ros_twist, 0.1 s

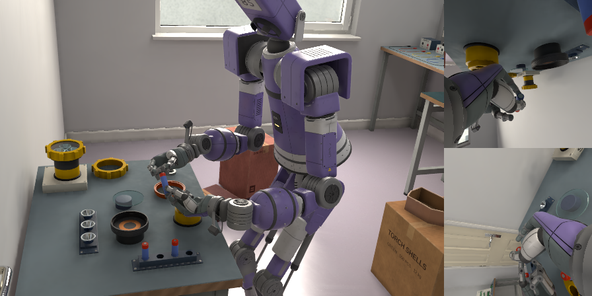R 469 66 178, 41 90 16, 86 -32 -39, 15, tips 15 25 124, 16 68 125, 6 43 74, -10 40 66. L 467 123 131, 67 -57 48, 1 65 76, 5, tips 16 -31 124, 16 -59 126, 7 -45 63, -10 -44 56. Base. Camera 880 1245 794, -42 -82 -40, -90 43 6

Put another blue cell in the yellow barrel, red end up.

right_twist: {linear: {x: -0.003, y: 0.039, z: -0.043}, angular: {x: 0.00, y: 0.00, z: 0.00}}
right_gripper: {position: 0.015}
right_thumb: {thumb_x: 0.000, thumb_y: 0.000, thumb_z: 0.000}
right_index: {index_x: 0.000, index_y: 0.000, index_z: 0.000}
right_middle: {middle_x: 0.000, middle_y: 0.000, middle_z: 0.000}
right_ring: {ring_x: 0.000, ring_y: 0.000, ring_z: 0.000}
left_twist: {linear: {x: 0.000, y: 0.000, z: 0.000}, angular: {x: 0.00, y: 0.00, z: 0.00}}
left_gripper: {position: 0.000}
left_thumb: {thumb_x: 0.000, thumb_y: 0.000, thumb_z: 0.000}
left_index: {index_x: 0.000, index_y: 0.000, index_z: 0.000}
left_middle: {middle_x: 0.000, middle_y: 0.000, middle_z: 0.000}
left_ring: {ring_x: 0.000, ring_y: 0.000, ring_z: 0.000}
cmd_vel: {linear: {x: 0.000, y: 0.000}, angular: {z: 0.00}}
